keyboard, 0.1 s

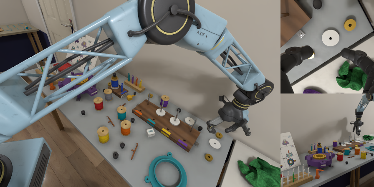R 437 541 410, -1 100 -1, 99 1 12, 55, tips 0 -40 163, 30 125 157, 0 38 166, -30 125 157. Base. Camera 645, 5 63 78, 100 -8 0

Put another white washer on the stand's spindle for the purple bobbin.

> d3 f10 s2 e1
